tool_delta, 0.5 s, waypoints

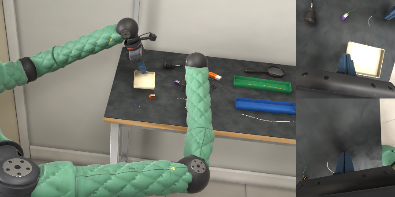R 254 1243 1566, 0 100 0, -15 0 -99, 1. L 60 1180 1715, 36 93 -1, -1 0 -100, 0. Camera 2112, 4 61 79, 100 -7 0

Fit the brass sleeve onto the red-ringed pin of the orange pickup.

R514512438529478466499 L568537533501500500499
